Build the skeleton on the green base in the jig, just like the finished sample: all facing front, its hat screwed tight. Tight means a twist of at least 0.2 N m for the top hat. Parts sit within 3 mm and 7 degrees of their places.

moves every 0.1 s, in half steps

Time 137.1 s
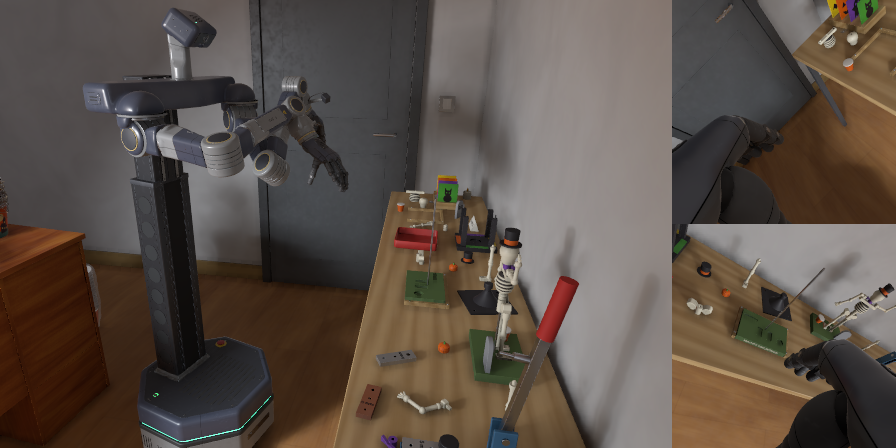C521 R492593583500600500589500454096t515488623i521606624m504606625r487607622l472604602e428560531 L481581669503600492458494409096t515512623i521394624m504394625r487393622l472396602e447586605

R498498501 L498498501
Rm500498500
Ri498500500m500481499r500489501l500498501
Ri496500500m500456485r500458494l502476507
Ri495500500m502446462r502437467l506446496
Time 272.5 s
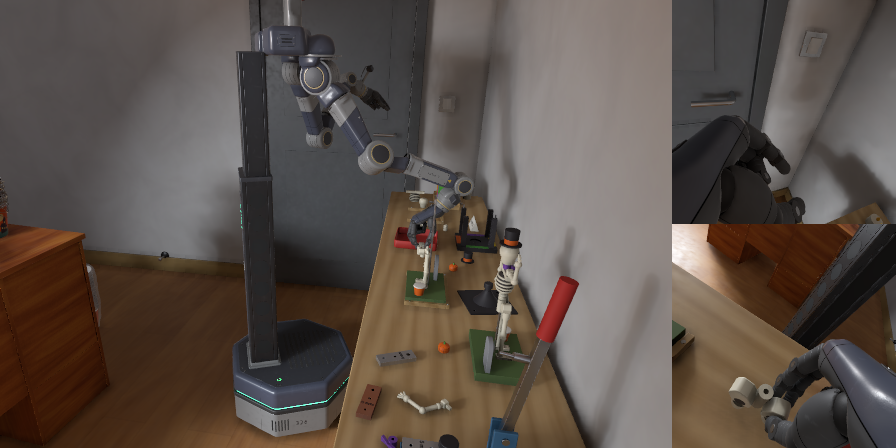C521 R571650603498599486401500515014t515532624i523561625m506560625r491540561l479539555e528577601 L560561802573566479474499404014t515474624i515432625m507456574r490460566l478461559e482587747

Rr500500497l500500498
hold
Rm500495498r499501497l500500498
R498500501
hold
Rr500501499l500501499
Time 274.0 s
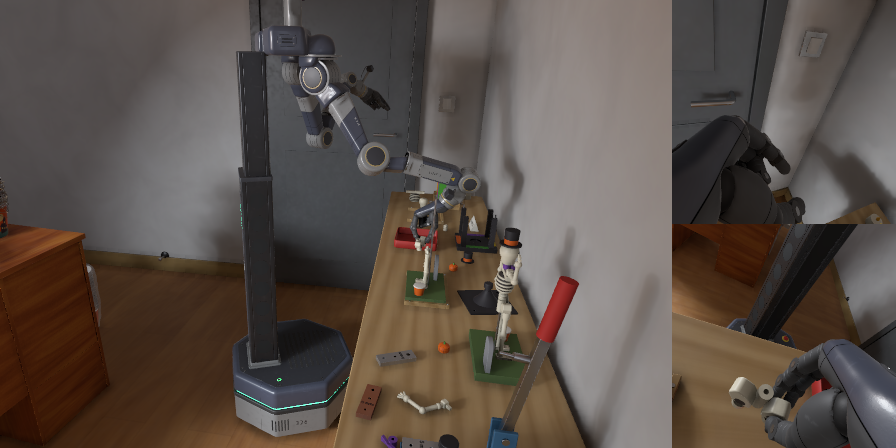C521 R570642597492599488414499552014t515532624i523560625m506560625r490543556l478542551e526577596 L560561802573566479473499404014t515474624i515432625m507456574r490460566l478461559e482587747

R495470476500536500500
R496470478501536502500
R496470478501536502500
R496470478498536501500e487496473
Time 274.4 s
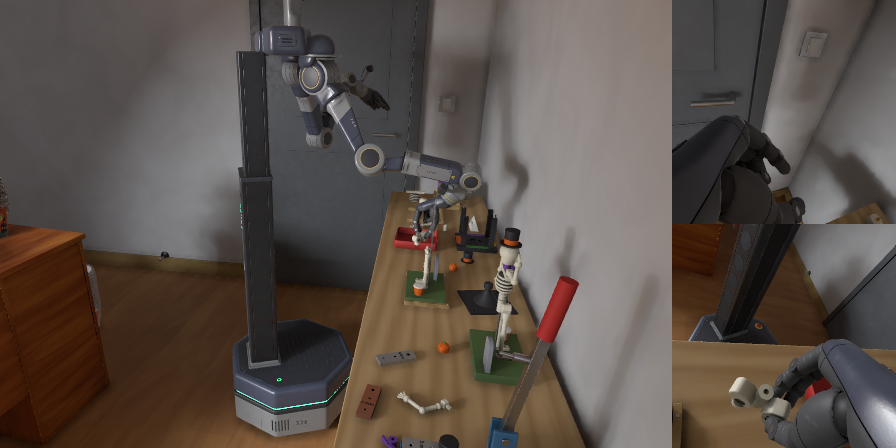C521 R569635592488599492432498573014t515532624i523560625m506560625r490543556l478542551e524577592 L560561802573566479473499404014t515474624i515432625m507456574r490460566l478461559e482587747

R494472478498536501500e484494465
R494470478500536500500e483494468
R496470478500536500500e483494473
R496470478501536502500e483496477
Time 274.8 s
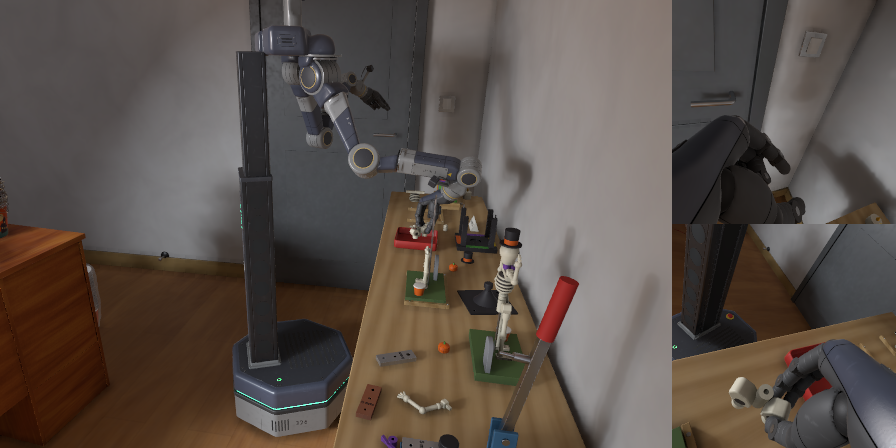C521 R569629587486599494455499589014t515532624i523560625m506560625r490543556l478542551e519576585 L560561802573566479473499404014t515474624i515432625m507456574r490460566l478461559e482587747

R496472478501536502500e482498480
R494472478500536500500e479500483
R494470478500536500500e479502488
R494470478500536500500e482504490
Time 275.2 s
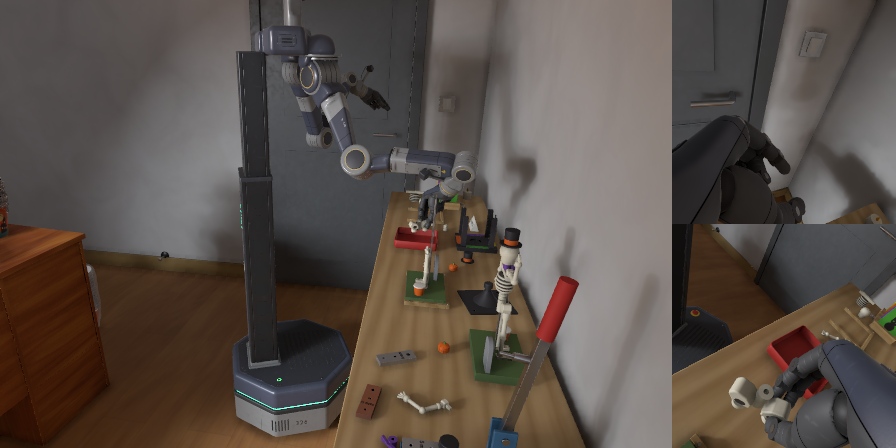C521 R568622583484599499482498598014t515532624i523560625m506560625r490543556l478542551e514576582 L560561802573566480473499404014t515474624i515432625m507456574r490460566l478461559e482587747

R496470478501536502500e482502490
R496470478501536502500e478500486
R495470476500536500500e472496478
R494470478500536500500e469494475
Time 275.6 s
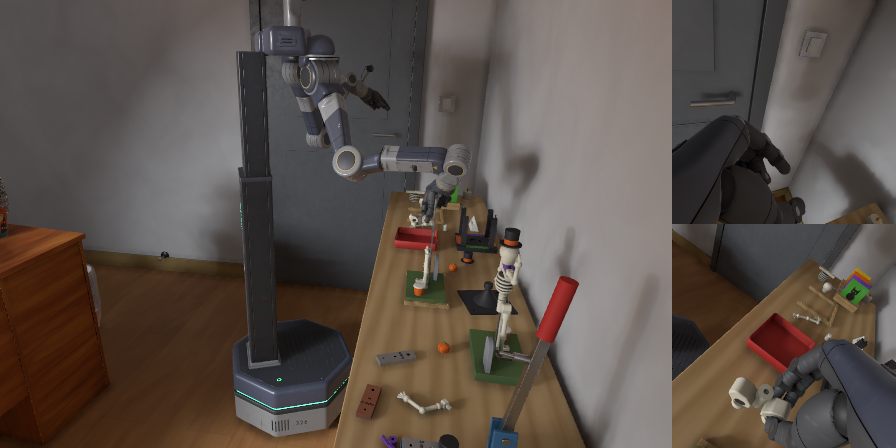C521 R568616578484599504510498599014t515532624i523560625m506560625r490543556l478542551e509577578 L560561802573566479473499404014t515474624i515432625m507456574r490460566l478461559e482587747

R494470478500536500500e467494476
R494472478500536500500e467492476
R494472478501536502500e470496483
R494470478501536502500e478502495
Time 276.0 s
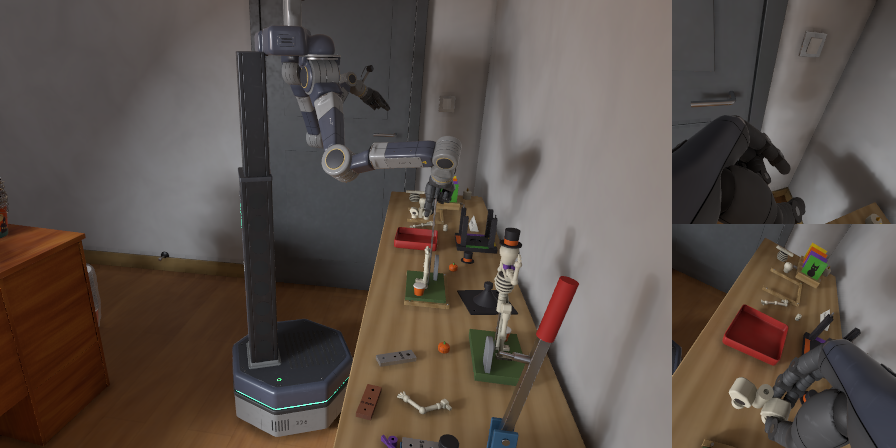C521 R567610573485598508537498593014t515532624i523560625m506560625r490543556l478542551e502575573 L560561802573566480473499404014t515474624i515432625m507456574r490460566l478461559e482587747

R494470478500536500500e481506502
R494470478500536500500e482508504
R494472478500536500500t500511497m500496499e484508503
R494470478500536500500
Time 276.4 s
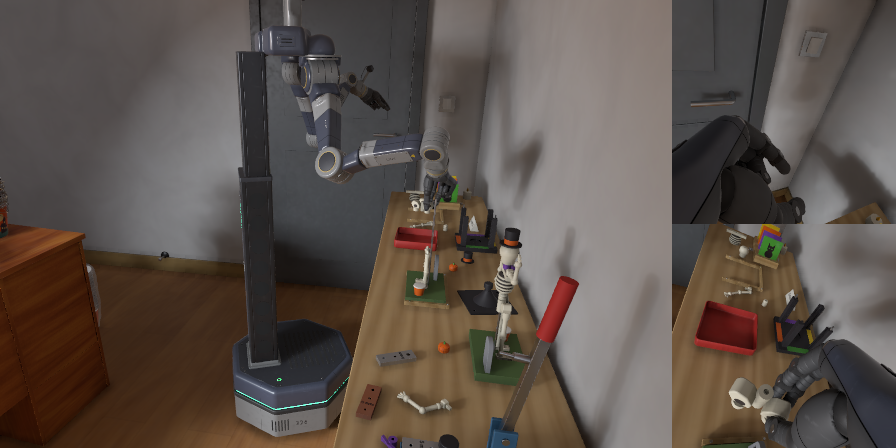C521 R566603568488598512561498579014t515532624i523560625m506561625r490543556l478542551e497577574 L560561802573566479473499404014t515474624i515432625m507456574r490460566l478461559e482587747

R494470478501536502500
R494470478501536502500
R494470477498536501500
R494470477498536501500
